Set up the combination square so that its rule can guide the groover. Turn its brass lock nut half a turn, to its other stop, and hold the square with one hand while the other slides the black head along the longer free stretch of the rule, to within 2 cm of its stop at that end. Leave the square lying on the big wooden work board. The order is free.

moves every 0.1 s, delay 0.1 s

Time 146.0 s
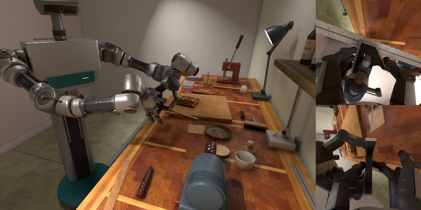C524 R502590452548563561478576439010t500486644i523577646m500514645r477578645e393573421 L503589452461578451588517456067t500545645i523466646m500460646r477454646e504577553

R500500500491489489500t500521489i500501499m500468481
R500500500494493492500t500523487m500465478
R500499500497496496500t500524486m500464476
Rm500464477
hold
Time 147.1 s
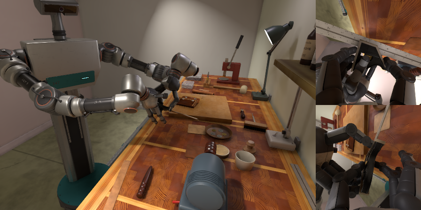C524 R502591452548563561488573433013t500484644i523578645m500515645r477578645e393572421 L503589452461578451588517456067t500545645i523466646m500460646r477454646e504577553

R500500500523531530500
R500500500522530529500
R500500500519526525500t500502500i500524485m500495499r500524485
R499500500512515515500t500513495i500520488m500479491r500520488e501503503
R499500500505505505500t500523489i500509495m500465480r500509495
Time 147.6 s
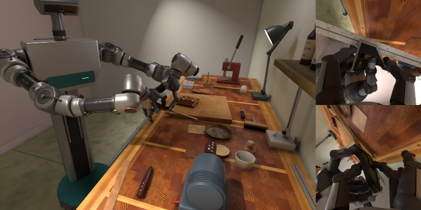C524 R502591451548563561428568486013t500484644i523590639m500515645r477590639e393572421 L503589452460578451588517456067t500545645i523466646m500460646r477454646e504577553

R500500501501501501500t500524488i500493504m500465479r500493504
Rt500518491i500493505m500474486r500493504
Rt500511495i500493504m500482492r500493504
R500499500499499499500t500510496i500493504m500485493r500493504
R500499500497496496500i500493504m500484493
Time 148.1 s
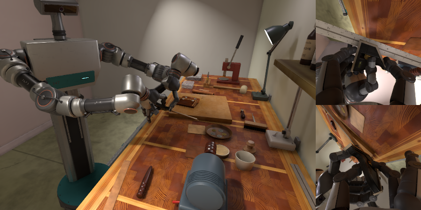C524 R502591451548563561426567489010t500486644i523588640m500513645r477587640e394573422 L503589452460578451588517456067t500545645i523466646m500460646r477454646e504577553

R500499500494492492500t500510496i500493504r500494503
R499500500489486486500i500493503r500495503
R499500501485481481500
R500500501483477478500t500512495m500482492r500497502
R500499500482475476500t500515493m500478489
